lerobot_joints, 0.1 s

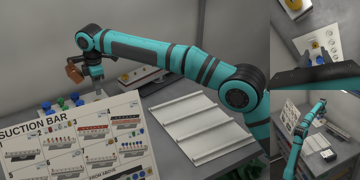R joints -21 32 57 0 91 -50, 906 325 87, 0 0 -100, -94 33 0, 40. Base. Camera -31 877 849, 63 -50 -59, -65 -76 -4
{"j1.pos": -21.0, "j2.pos": 32.0, "j3.pos": 56.8, "j4.pos": 0.0, "j5.pos": 90.8, "j6.pos": -49.6, "grip.pos": 36, "forward.pos": 0.0, "left.pos": 0.0, "turn_left.pos": 0.0}

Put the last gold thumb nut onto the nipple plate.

{"j1.pos": -21.3, "j2.pos": 32.2, "j3.pos": 59.0, "j4.pos": 0.0, "j5.pos": 88.5, "j6.pos": -56.6, "grip.pos": 36, "forward.pos": 0.0, "left.pos": 0.1, "turn_left.pos": 0.0}
